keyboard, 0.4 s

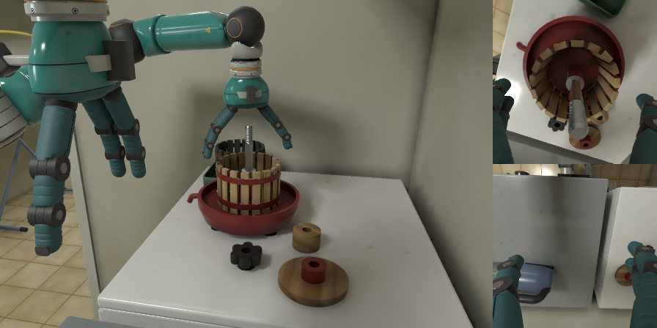R -137 143 317, 0 100 0, 11 0 99, 126, tips 0 -75 146, 12 74 147, -12 74 147. L 3 236 738, 2 100 2, 98 -3 22, 126, tips 0 85 139, 12 -84 141, -12 -84 141. Base. Camera 394, 0 34 94, 100 0 0

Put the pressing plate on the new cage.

L> r60 k1
